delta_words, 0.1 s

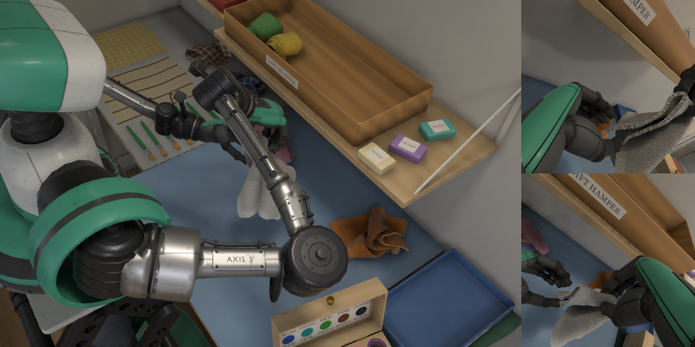R 9 732 743, 1 100 0, 82 -1 57, 1, tips 12 40 123, 21 56 125, 4 58 125, -13 52 122, -28 54 109. L -13 828 797, 62 24 -75, -77 0 -64, 28, tips 15 -25 125, 21 -68 125, 4 -69 125, -12 -68 122, -28 -70 109. Base. Camera 1092, 1 75 67, 100 -1 0

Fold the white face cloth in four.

R right 0 close 1t505514495i499492497m501496499r500500499l500500500 L right 5 up 3 near 2 tipnear 1 ccw 2 close 1t500500499i500500500m500500500r500499500l500499500
